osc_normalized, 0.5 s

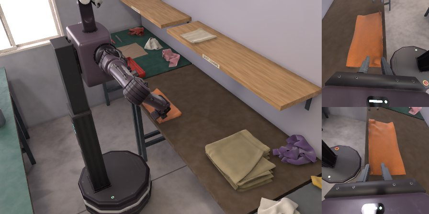R 302 -225 67, 21 69 -69, 95 2 31, 32. L 305 93 66, 20 -69 -69, -95 3 -31, 32. Base. Camera -279 -1539 1176, 33 73 -59, 89 -46 -7

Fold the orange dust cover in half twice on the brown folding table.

[0.131, -0.043, 0.096, 0.000, 0.244, -0.005, 0.42, 0.108, 0.045, 0.096, -0.009, 0.243, 0.005, 0.41, 0.000, 0.000, 0.000]
